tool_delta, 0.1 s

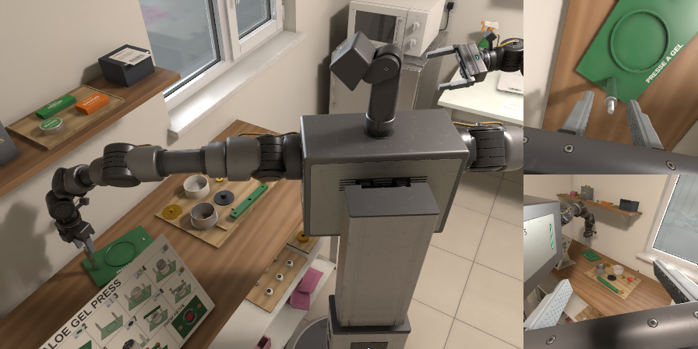R 472 599 1089, -99 15 -2, -8 -38 92, 110. L -655 1026 839, -1 100 1, 90 1 -43, 46. Base. Camera 1156, -5 66 75, 100 7 0

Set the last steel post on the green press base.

R500500499 L531502477506505471500 B500500500
